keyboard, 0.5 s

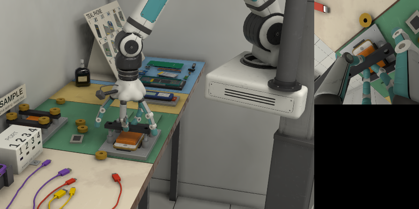R -72 571 1249, 0 100 0, 25 0 97, 22, tips 0 -20 147, 89 -29 145, 11 15 146, -11 15 146, -89 -29 145. Base. Camera 654, 1 37 93, 100 -3 0

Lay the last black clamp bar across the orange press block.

> a1 f15 k1 x15 thumb 0 1 -1 ring -1 1 1
